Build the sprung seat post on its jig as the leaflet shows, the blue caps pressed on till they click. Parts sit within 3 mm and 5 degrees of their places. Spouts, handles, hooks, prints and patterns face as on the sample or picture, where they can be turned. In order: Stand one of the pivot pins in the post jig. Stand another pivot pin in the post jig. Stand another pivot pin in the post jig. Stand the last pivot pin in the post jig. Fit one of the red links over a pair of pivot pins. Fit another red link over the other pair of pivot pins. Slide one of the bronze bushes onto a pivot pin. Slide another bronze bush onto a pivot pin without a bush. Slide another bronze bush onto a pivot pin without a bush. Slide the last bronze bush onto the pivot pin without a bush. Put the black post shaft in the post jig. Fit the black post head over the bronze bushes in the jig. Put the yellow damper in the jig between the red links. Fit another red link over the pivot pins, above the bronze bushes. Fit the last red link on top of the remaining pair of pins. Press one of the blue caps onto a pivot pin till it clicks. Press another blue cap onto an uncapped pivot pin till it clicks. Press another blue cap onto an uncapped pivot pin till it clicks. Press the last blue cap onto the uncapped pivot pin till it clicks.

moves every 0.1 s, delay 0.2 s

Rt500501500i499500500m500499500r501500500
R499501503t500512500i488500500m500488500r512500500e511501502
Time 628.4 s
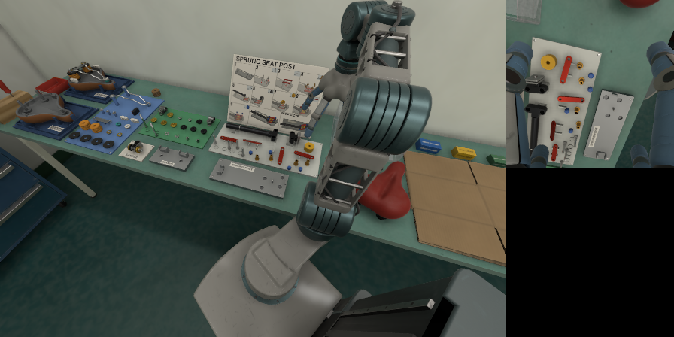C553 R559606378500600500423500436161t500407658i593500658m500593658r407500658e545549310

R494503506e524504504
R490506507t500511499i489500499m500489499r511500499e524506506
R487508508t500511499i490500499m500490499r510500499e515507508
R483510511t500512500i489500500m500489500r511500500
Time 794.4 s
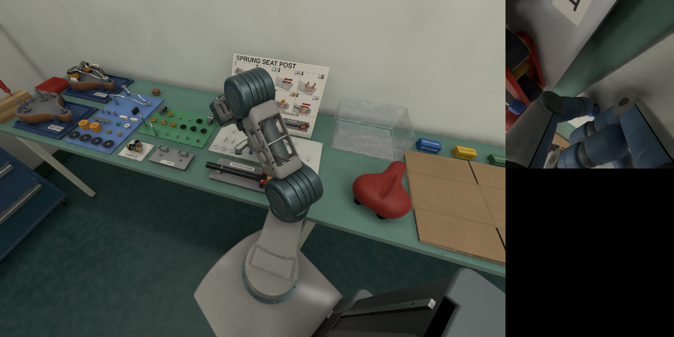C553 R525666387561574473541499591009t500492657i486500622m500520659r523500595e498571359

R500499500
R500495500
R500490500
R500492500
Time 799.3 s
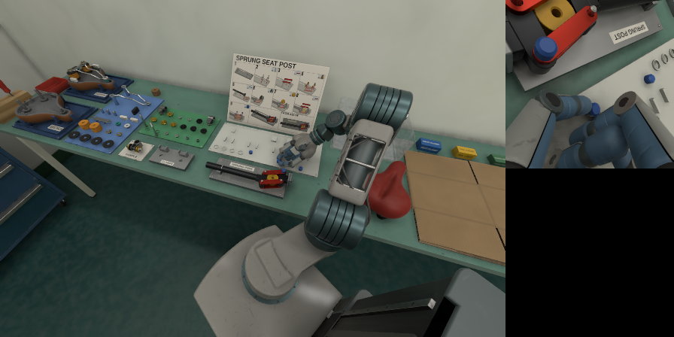C553 R530666386431572494492500600015t500487657i486500622m500521659r523500595e570572344

Rt500492501m500504500
Rt500493502m500505500
Rm500503500
Rm500501501
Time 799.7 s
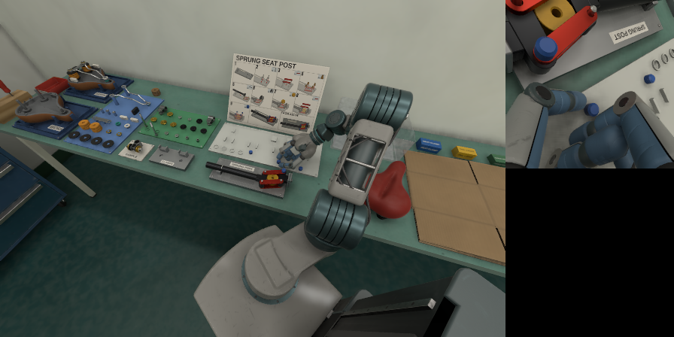C553 R530666386431572494492500600028t500479657i486500622m500526659r523500595e570572344

hold
Rm500499501
Rm500498501
Rm500498500
R500500499
R502497499m500498499
R505491500m500499499
R508481501m500502499
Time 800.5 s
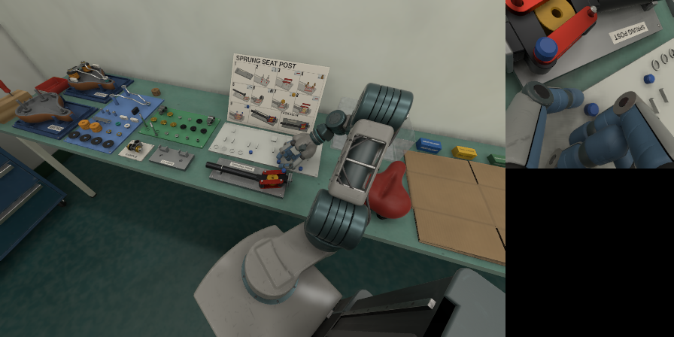C553 R530666386431572494492500600029t500477658i486500622m500525660r523500595e570572344

R509473501500500499500m500504500
R506471501500500495500t500501499m500504499
R501473500501500491500t500501500m500502499
R498480500501500486500
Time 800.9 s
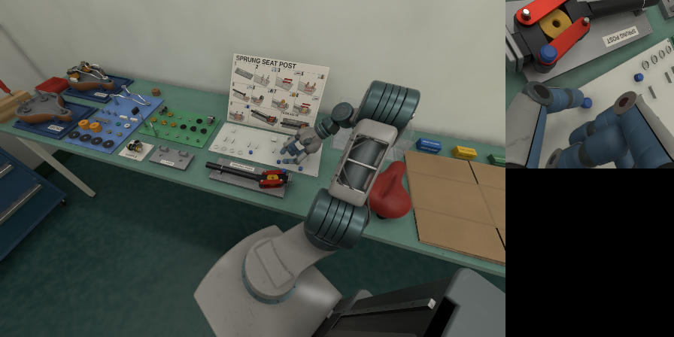C553 R534657386432573495492500600031t500477658i486500622m500527659r523500595e570569341

R498485500501500483500
R497488500501499482500
R496489500501499482500
R495490500501500481500
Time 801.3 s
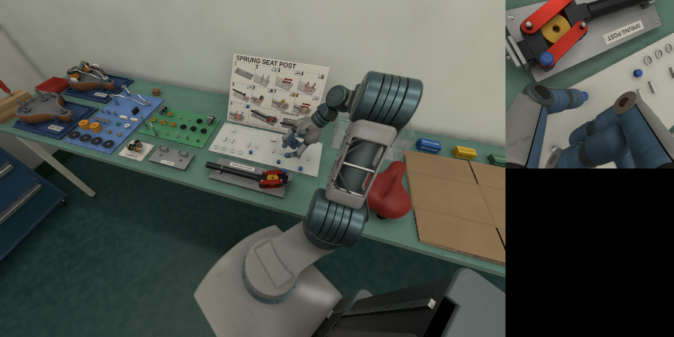C553 R534649386452587496492500600031t500478658i486500622m500528658r523500595e559558331

R493491500502500481500
R490493501502500481500
R488496501501500481500
R487499501501500481500
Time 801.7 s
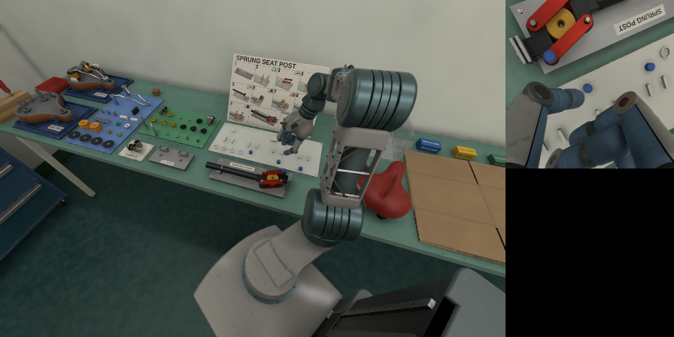C553 R532646387473596498492500600031t500478658i486500622m500528658r523500595e551553325

R488501501502500482500
R493501500501500489500
R497501500
R500501500500500499500
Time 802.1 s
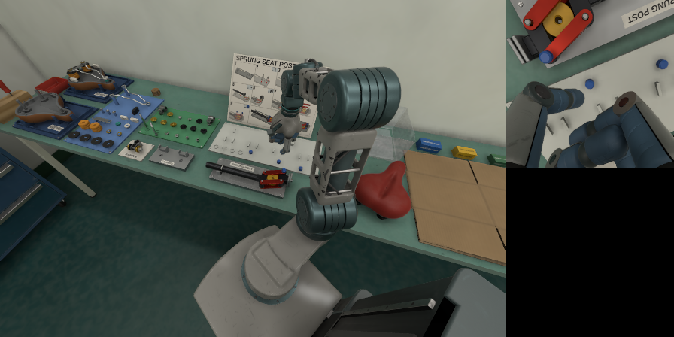C553 R528645387498600500492500600031t500478658i486500622m500528658r523500595e542551322

hold
hold
Ri497500500
Ri505500507
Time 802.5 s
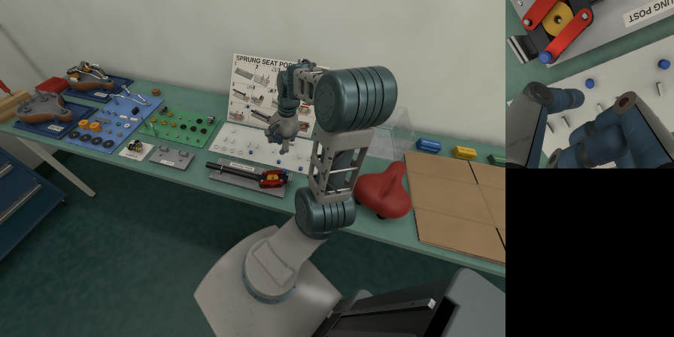C553 R528645387500600500492500600031t500478658i486500622m500528658r523500595e540551322

Ri506500507
Ri506500507
Ri507500507
Ri507500507
Ri507500507
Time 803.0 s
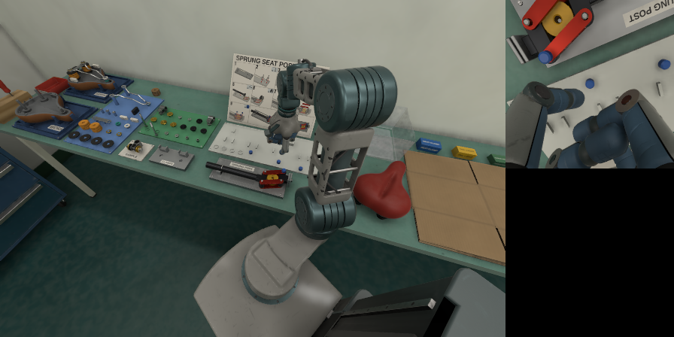C553 R528645387500600500492500600031t500478658i492500630m500528658r523500597e540551322

Ri507500507
Ri508500506
Ri508500506
Ri508500506
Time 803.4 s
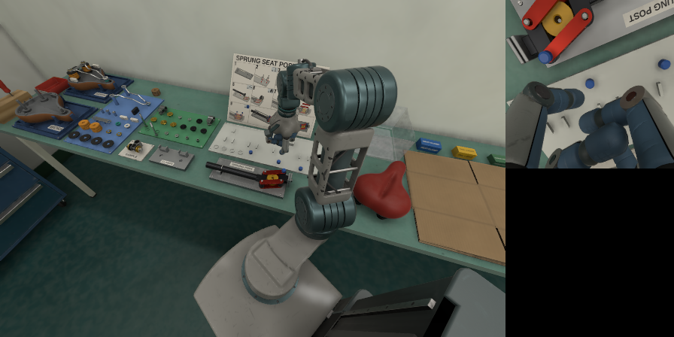C553 R528645387500600500492500600031t500478658i499500637m500528658r523500598e540551322

Ri508500506
Ri509500505
Ri509500505
Ri509500505
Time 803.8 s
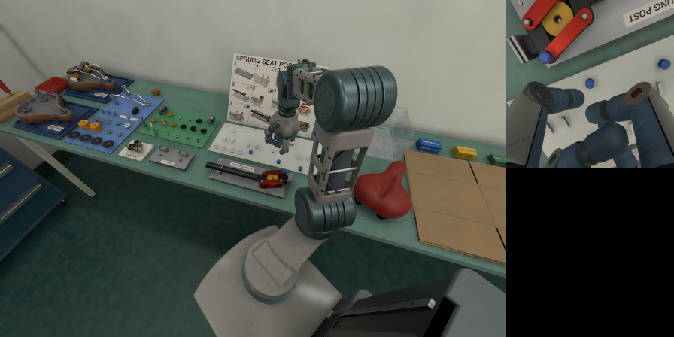C553 R528645387500600500492500600031t500478658i508500645m500528658r523500598e540551322

Ri509500505
Ri509500504
Ri510500504
Ri510500504
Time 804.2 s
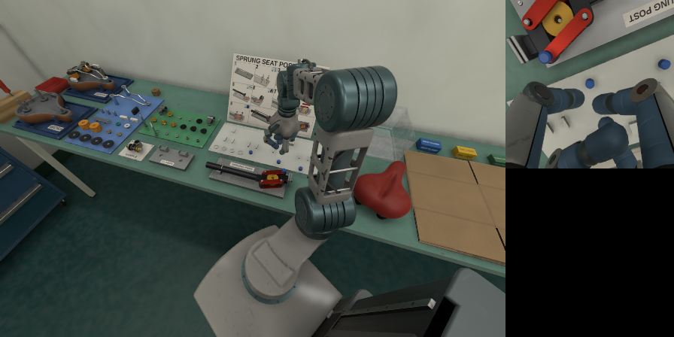C553 R528645387500600500492500600031t500478658i519500650m500528658r523500598e540551322

Ri510500503
Rt500499500i509500503m500501500r500500502
Rt500489503i514500504m500510503r495500515
Rt500471506i524500505m500527505r471500549
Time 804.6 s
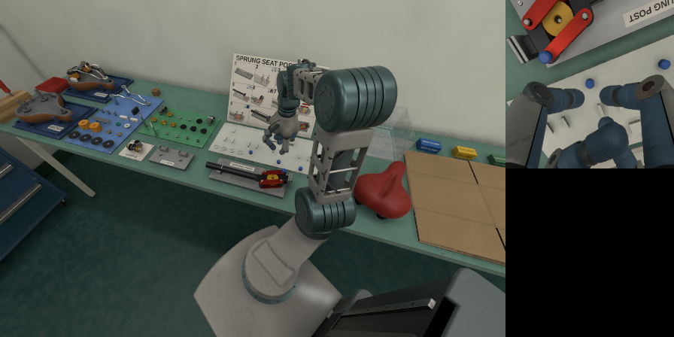C553 R528645387500600500492500600031t500478658i531500655m500528658r523500598e540551322

Rt500446504i541500505m500548504r416500563
Rt500445498i550500499m500550499r400500546
Rt500464495m500537495r411500515
Rt500480494m500523494
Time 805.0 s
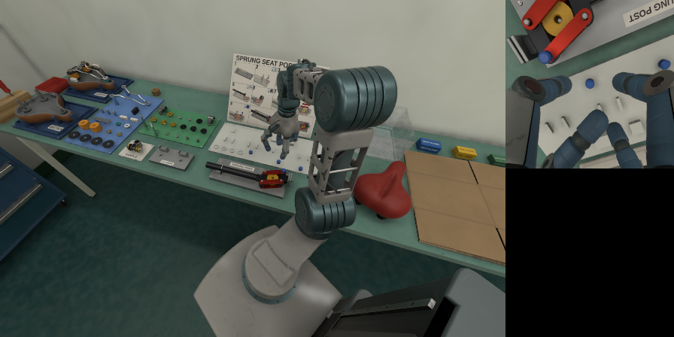C553 R528645387500600500492500600085t500448664i555500661m500552663r499500643e540551322

Ri508500497m500512496r475500493
hold
R500501500t500504499i496500499m500495499r502500498
R500505500500498500500t500511500i488500500m500488500r511500500
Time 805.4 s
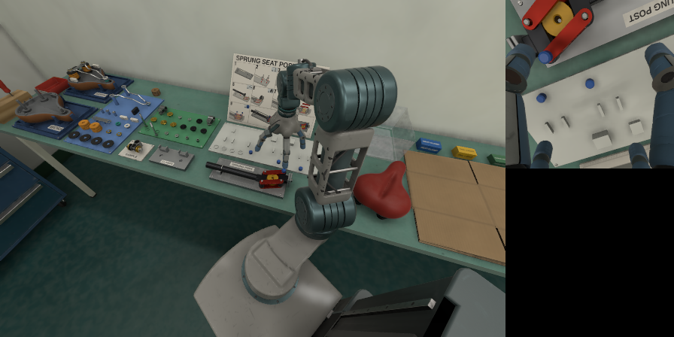C553 R528645387500600500492500600161t500408658i592500658m500591658r412500659e540551322

R500508499500496500500t500511500i488500500m500488500r512500500
R500506500500496500500t500511500i489500500m500489500r512500500
R500502500t500511500i489500500m500489500r511500500
Rt500511500i489500500m500489500r511500500
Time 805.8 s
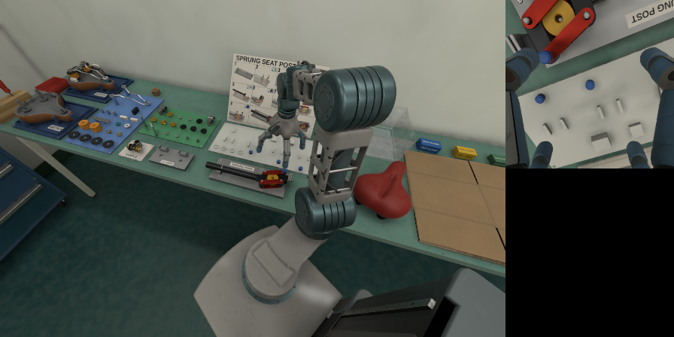C553 R528647387500600500489500599146t500417658i583500658m500582658r418500658e540551323

Rt500511500i489500500m500489500r511500500
Rt500511500i489500500m500489500r511500500
Rt500511500i489500500m500489500r511500500
Rt500511500i489500500m500489500r511500500
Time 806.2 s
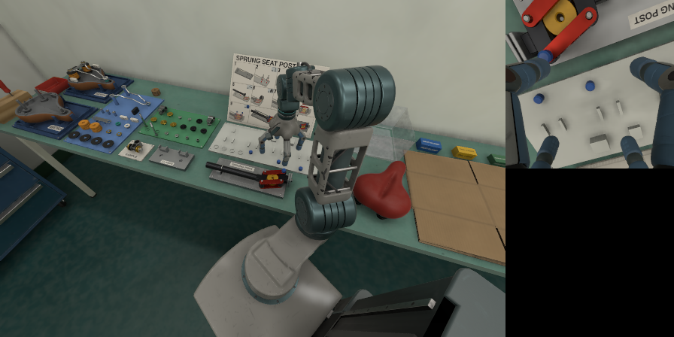C553 R528648387500600500487500599120t500431658i570500658m500570658r431500658e540551323

Rt500511500i489500500m500489500r511500500
Rt500512500i488500500m500488500r512500500
Rt500512500i488500500m500488500r512500500
Rt500513500i488500500m500488500r512500500
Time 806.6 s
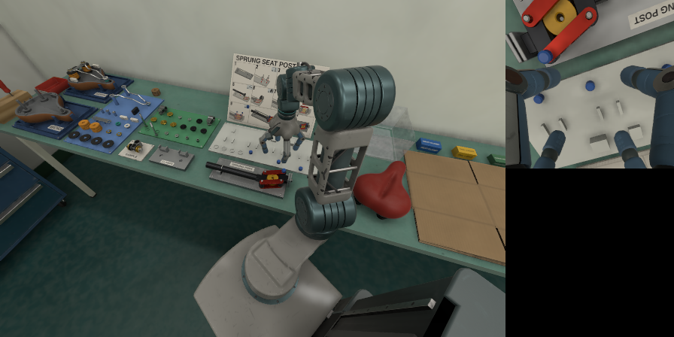C553 R528648387500600500487500599090t500447658i556500658m500555658r445500658e540551323

Rt500513500i487500500m500487500r513500500
Rt500513500i487500500m500487500r513500500
Rt500513499i487500499m500487499r513500499
Rt500513499i487500499m500487499r513500499
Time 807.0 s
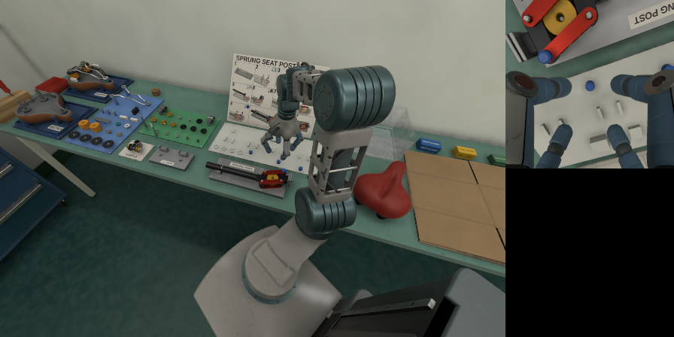C553 R528648387500600500487500599063t500461658i543500658m500543658r458500658e540551323

Rt500506500i487500500m500487500r512500500
Rt500505500i493500500m500495500r505500500
Ri495500500m500495500r505500500
Rt500504499i495500498m500495498r505500498
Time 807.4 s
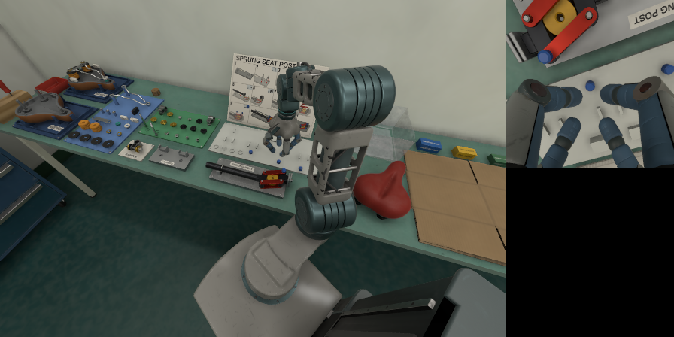C553 R528648387500600500487500599031t500476657i526500658m500526658r474500658e540551323

Rt500501500i499500500m500499500r501500500
Rt500505498i492500497m500492497r508500497
Rt500499500i501500500m500501500r499500500
Ri500500501m500501501r499500501
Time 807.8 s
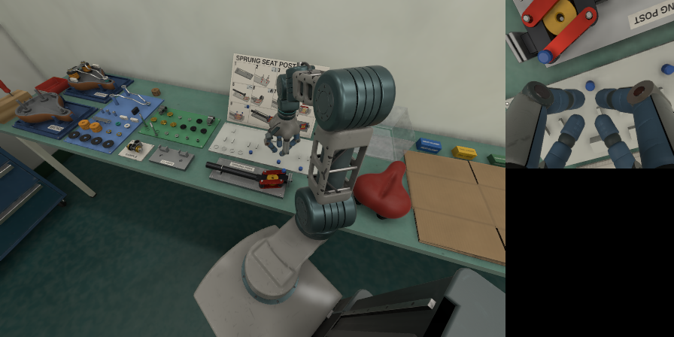C553 R528648387500600500487500599024t500479657i522500657m500522657r478500657e540551323

hold
Rt500499501i501500501m500501501
R500503500
R500514500
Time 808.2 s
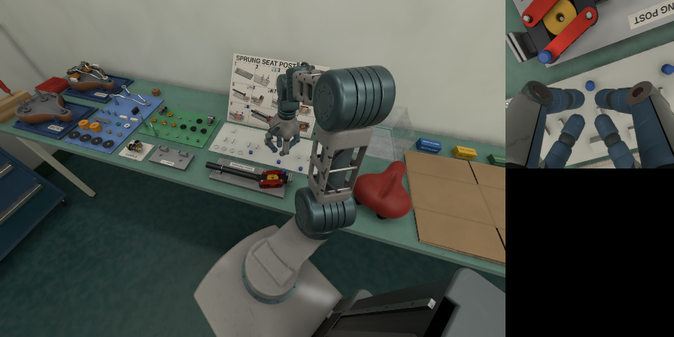C553 R528648387500600500487500599025t500478657i522500657m500522657r478500657e540551323

R500525500
R500533500
R500534500e499508517
R499528499e500508513
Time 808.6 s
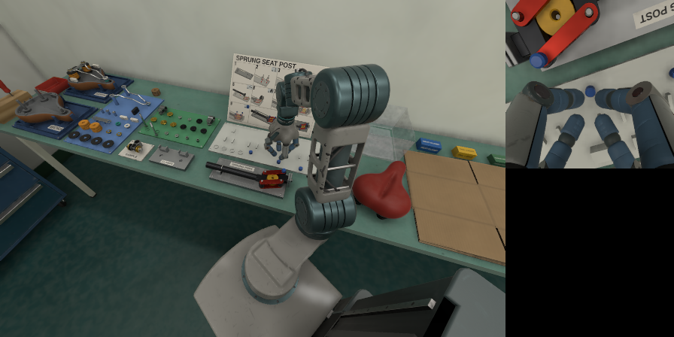C553 R528657387500600500487500599025t500478658i522500657m500522657r478500657e539553328

R500517500
R500508500
hold
hold
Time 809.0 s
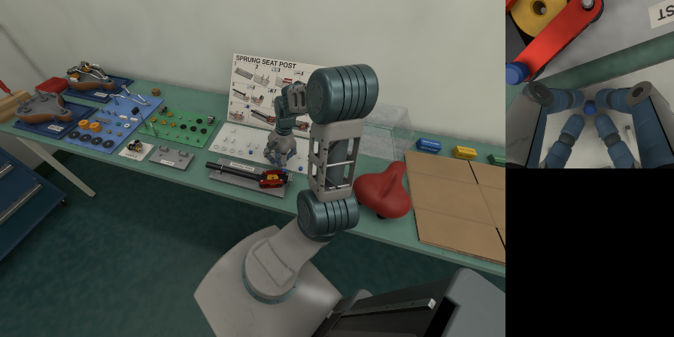C553 R528665387500600500487500599025t500478658i522500657m500522657r478500657e539555332

hold
Rt500505500i495500500m500495500r505500500
hold
Rt500505500i495500500m500495500r505500500
Rt500505500i495500500m500495500r505500500
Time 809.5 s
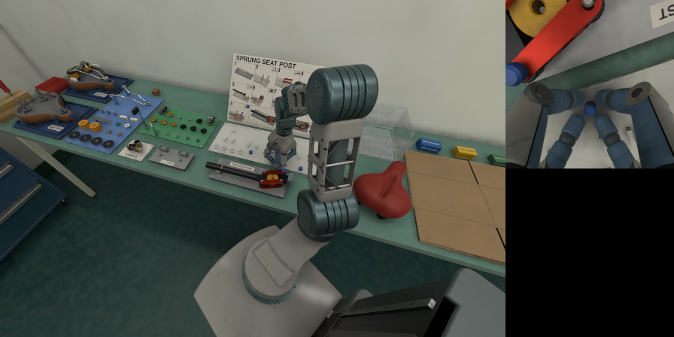C553 R528666387500600500487500599021t500481658i520500657m500520657r480500658e539555332

Rt500505500i495500500m500495500r505500500
Rt500501500i497500500m500499500r505500500
Rt500503498i496500498m500495498r504500498
Rt500506496i491500495m500490495r509500495
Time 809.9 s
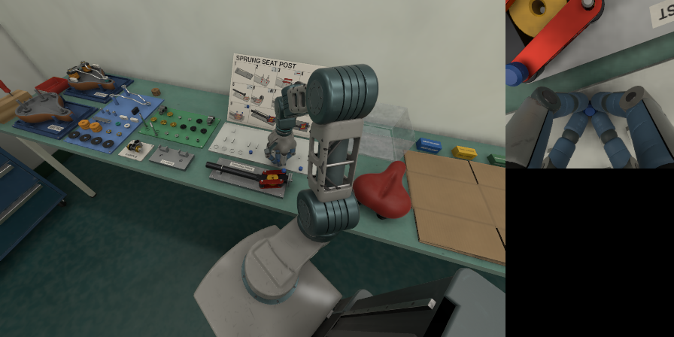C553 R528666387500600500487500599013t500484658i516500658m500517658r484500659e539555332

R500498499t500507496i490500494m500490494r509500494
R499487498
R496475494m500491495
R490468484i492500496
R484469474
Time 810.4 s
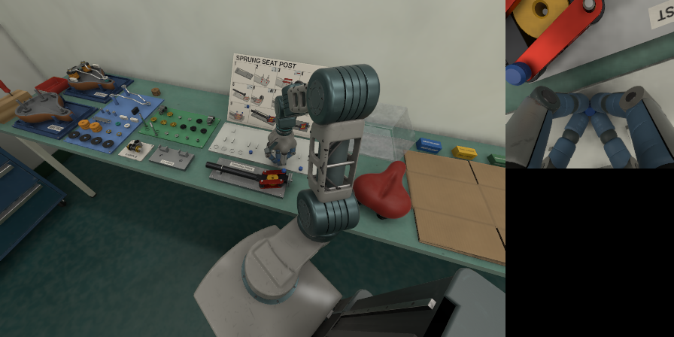C553 R528663386500600500487500599011t500486657i515500657m500516657r485500657e539554330

R479478464
R475488459
R473496456
R474499458
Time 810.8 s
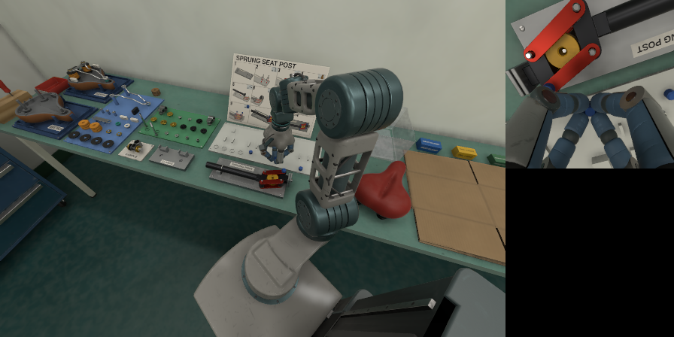C553 R520651374500600501487499599011t500486657i515500657m500516657r485500657e541550313

R478500464
R484501473
R491501486499500500500
hold
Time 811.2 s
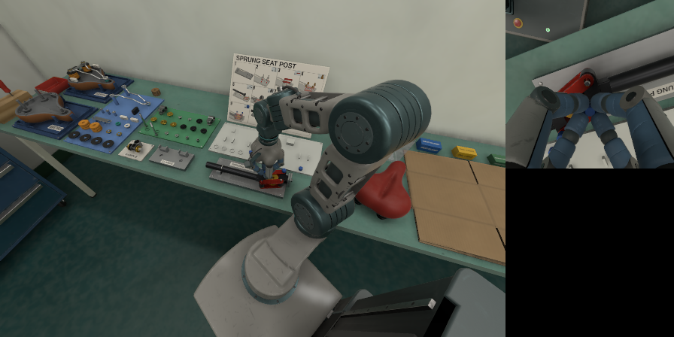C553 R511650359500600501488499599011t500486657i515500657m500516657r485500657e544549305

hold
R500500500
R500501499
R500505499
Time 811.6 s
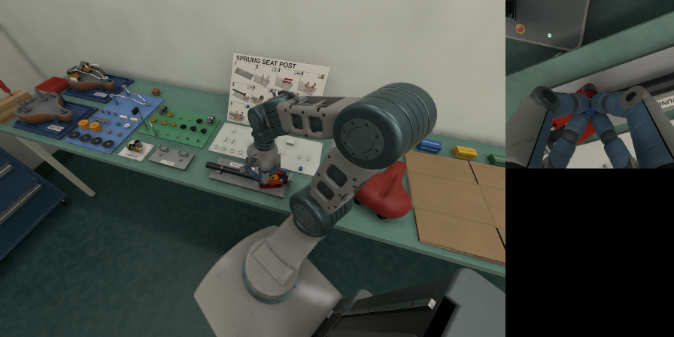C553 R509650355500600500488500599011t500486657i515500657m500516657r485500657e545549304

R501508499
R500509500
R500508500
hold
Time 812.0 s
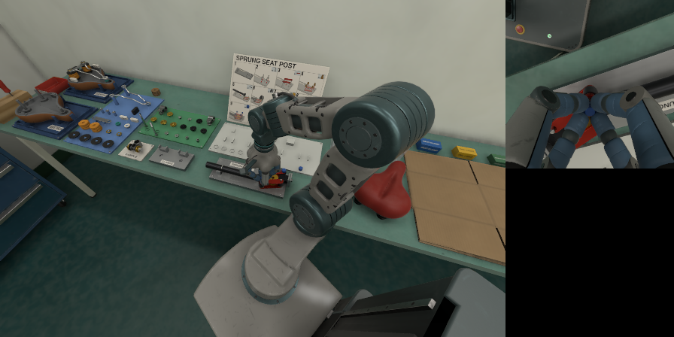C553 R509652355500600500487500599011t500486657i515500657m500516657r485500657e544549305

hold
R500501500
R500504500t500511494i482500490m500481490r518500490
R500508500t500520488i470500479m500469479r530500480
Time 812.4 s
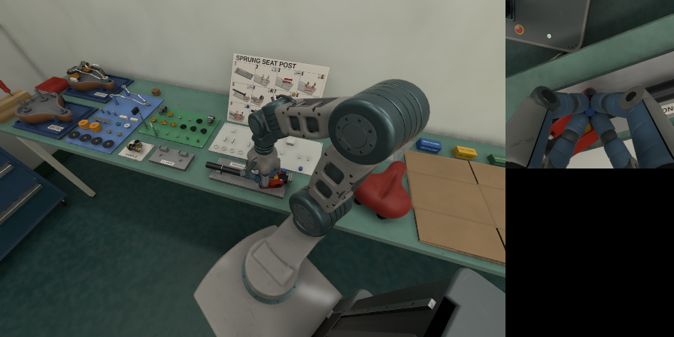C553 R509654355500600500487500599011t500486657i515500657m500516657r485500657e543549306

R500510500t500525483i463500471m500462471r537500472
R501512499
R501514499i464500473m500463472
R501516499
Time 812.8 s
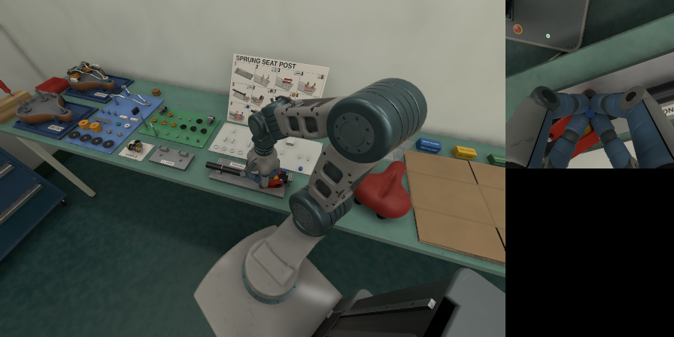C553 R508656356500600500488500599009t500487656i514500656m500515657r486500656e543549307

hold
R501514499
R501510499
R501504499
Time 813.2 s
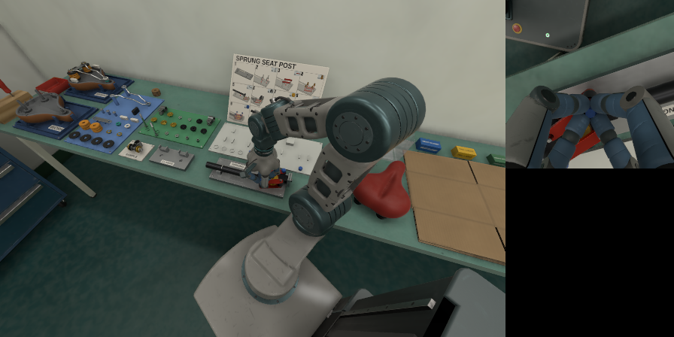C553 R509656356500600501488499599009t500487656i514500656m500515656r486500655e543549308

R501500499
R501498499
R500498500
R500498500
